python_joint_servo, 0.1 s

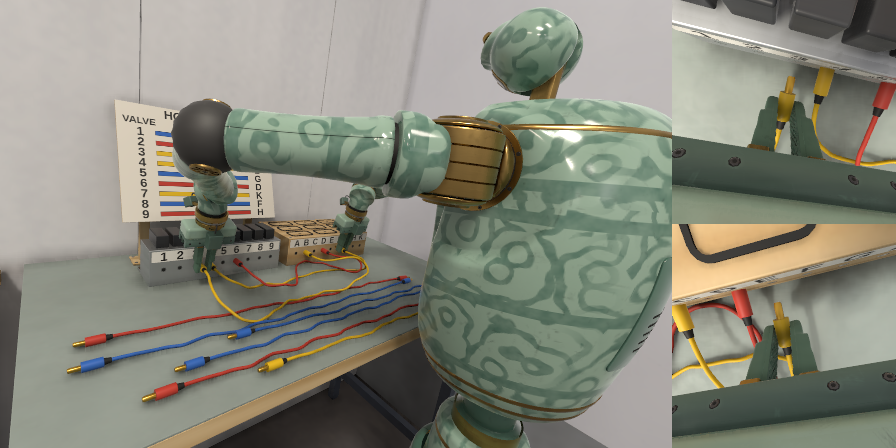R joints 91 21 -105 81 -129 79 -136, 571 -100 62, 26 -1 -97, 0 -100 1, 15. L joints 94 51 -111 82 101 -64 52, 575 353 59, 26 -1 -96, -1 -100 0, 15. Torso joints 362. Base. Camera -158 632 378, 71 -67 -23, -65 -74 15
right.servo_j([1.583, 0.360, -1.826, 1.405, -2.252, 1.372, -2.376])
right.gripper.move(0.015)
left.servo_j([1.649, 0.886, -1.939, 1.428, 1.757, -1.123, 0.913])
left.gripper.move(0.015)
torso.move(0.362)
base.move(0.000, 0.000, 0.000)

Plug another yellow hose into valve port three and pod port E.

right.servo_j([1.553, 0.337, -1.827, 1.348, -2.256, 1.338, -2.385])
right.gripper.move(0.000)
left.servo_j([1.619, 0.860, -1.933, 1.385, 1.745, -1.094, 0.899])
left.gripper.move(0.000)
